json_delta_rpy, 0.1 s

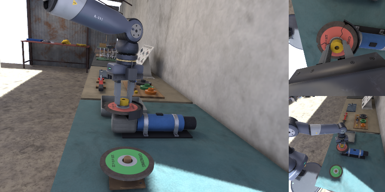R 523 351 117, 0 0 -100, 85 53 0, 34. Camera 532 -298 320, 9 96 -27, 99 -6 10

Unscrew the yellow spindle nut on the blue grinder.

{"arm": {"rotation": {"roll": -0.1, "pitch": -0.1, "yaw": 11.6}, "grip": 0.00}}
